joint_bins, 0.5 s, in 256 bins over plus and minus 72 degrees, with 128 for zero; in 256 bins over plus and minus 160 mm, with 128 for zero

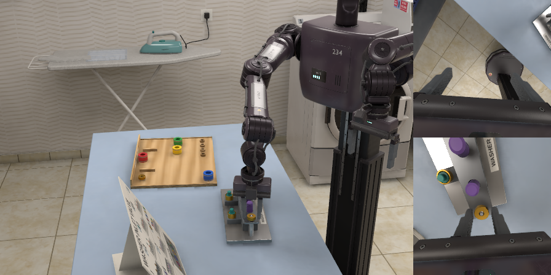R joints 82 -16 -109 33 -75 10 102, 562 63 952, 0 0 -100, -63 78 0, 34. L joints -11 130 16 119 -70 34 135, 401 346 1197, 0 0 -100, 0 -100 0, 110. Torso joints 852. Base. Camera 1603 1032 1861, -60 -68 -42, -74 67 -2

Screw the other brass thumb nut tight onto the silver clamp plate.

144 160 127 173 130 131 123 90 128 128 128 128 128 128 128 255 127 128 128 128
